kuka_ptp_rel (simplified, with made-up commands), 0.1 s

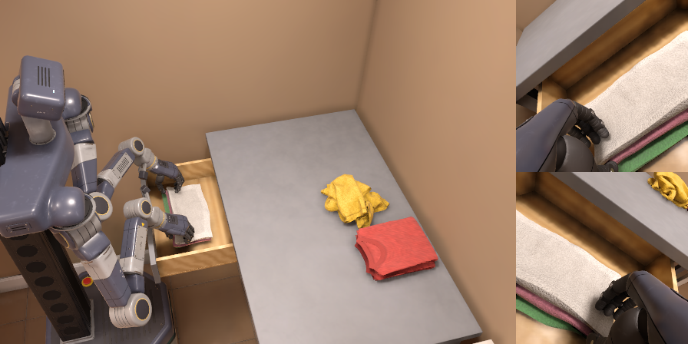R joints 51 30 -113 123 -2 -92 72, 335 -37 741, -5 10 -99, 100 -1 -5, 31, tips 14 24 124, 21 70 125, 4 70 125, -13 71 122, -28 73 109. L joints -83 64 128 131 -12 -71 -68, 337 175 740, -5 -6 -100, -100 1 5, 31, tips 15 -24 124, 21 -70 125, 4 -70 125, -13 -71 122, -27 -73 109. Torso joints 477. Base. Camera 336 -1128 2180, 17 66 -73, 97 -25 0

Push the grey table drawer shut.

R: PTP_REL {A1 -1.86, A2 -0.45, A3 3.27, A4 0.83, A5 0.66, A6 -1.80, A7 -1.49}
R: GRIP(31.3)
L: PTP_REL {A1 0.69, A2 0.67, A3 -2.39, A4 0.96, A5 -2.27, A6 -1.29, A7 0.62}
L: GRIP(31.7)
